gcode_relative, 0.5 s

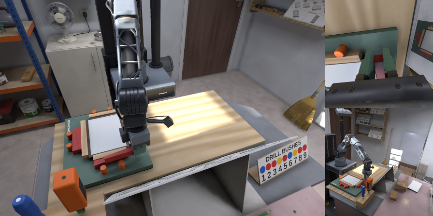R 539 -99 934, 1 0 -100, 100 6 1, 20. Base. Camera 932 -168 1420, -72 28 -63, 35 94 1

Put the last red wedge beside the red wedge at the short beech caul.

G91 G1 X-0.1 Y-0.3 Z-22.0 A0.1 B0.5 C-0.5 S13.8
